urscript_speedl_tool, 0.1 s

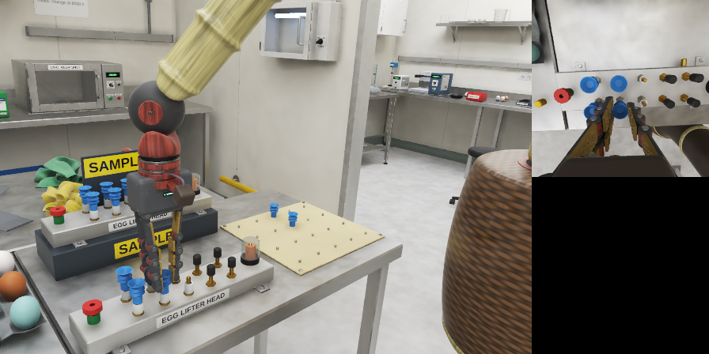R -155 376 612, 1 100 0, 75 -1 66, 24. Base. Camera 1319, 1 31 95, 100 -5 0

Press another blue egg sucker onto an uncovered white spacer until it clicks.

speedl(in_tool([0.004, -0.005, -0.040, 0.00, 0.00, 0.00]), a=5)
rq_move(254)
set_base([0.000, 0.000, 0.00])
